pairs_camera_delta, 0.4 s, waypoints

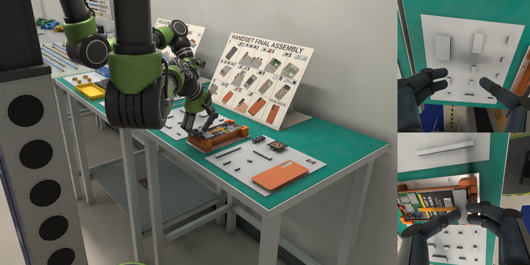R 8 2 1134, 9 84 54, -80 38 -46, 8, tips 0 -13 129, 12 11 130, -12 12 131. L -38 -128 1322, 2 90 43, 60 34 -73, 52, tips 0 35 133, 12 -34 134, -12 -34 134. Base. Camera 527, -2 -90 -43

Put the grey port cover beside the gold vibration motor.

R: position x=+0 y=+1 z=+2 rotation rx=+0.3 ry=+0.7 rz=+0.2 grip=-8 thumb thumb_x=+0 thumb_y=+2 thumb_z=-2 index index_x=+0 index_y=-1 index_z=-1 middle middle_x=+0 middle_y=-2 middle_z=-1 | L: position x=+1 y=+0 z=+1 rotation rx=-0.9 ry=+0.2 rz=-0.3 grip=+1 thumb thumb_x=+0 thumb_y=+0 thumb_z=+0 index index_x=+0 index_y=+0 index_z=+0 middle middle_x=+0 middle_y=+0 middle_z=+0 | base forward=+0 left=+0 turn_left=+0.0
